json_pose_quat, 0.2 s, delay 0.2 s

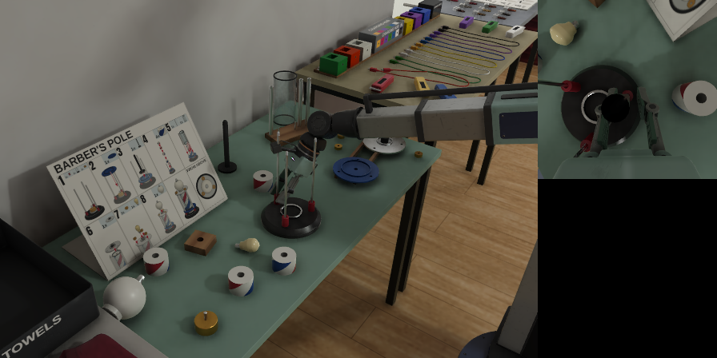R 274 -745 54, 48 -28 -83, -51 -86 0, 31. Base. Camera 1225 -81 893, -67 -49 -56, -59 80 0
{"arm": {"position": [0.274, -0.745, 0.054], "rotation": [0.077, 0.923, -0.252, 0.281], "gripper": 0.031}, "base": [0.000, 0.000, 0.000]}

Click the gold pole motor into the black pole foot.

{"arm": {"position": [0.270, -0.743, 0.061], "gripper": 0.032}}
